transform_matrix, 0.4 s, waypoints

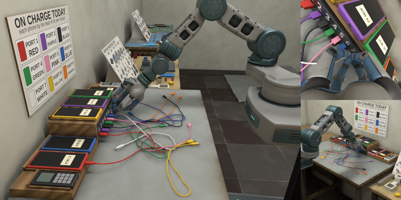R 690 -60 51, 69 16 -71, 22 -97 0, 12, tips 0 -20 158, 7 0 156, 0 11 158, -7 0 155. Base. Camera 432 862 530, 11 -90 -42, -99 -12 0
matrix: 0.689 0.223 0.689 0.690 0.160 -0.975 0.156 -0.060 0.707 0.003 -0.708 0.051; gripper: 0.012; thumb: 0.000 -0.020 0.158; index: 0.007 0.000 0.156; middle: 0.000 0.011 0.158; ring: -0.007 0.000 0.155
base: 0.000 0.000 0.000

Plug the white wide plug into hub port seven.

matrix: 0.682 0.218 0.698 0.694 0.158 -0.976 0.151 -0.060 0.714 0.007 -0.700 0.052; gripper: 0.000; thumb: 0.000 0.008 0.141; index: -0.027 0.000 0.129; middle: 0.000 -0.026 0.129; ring: 0.024 0.000 0.131
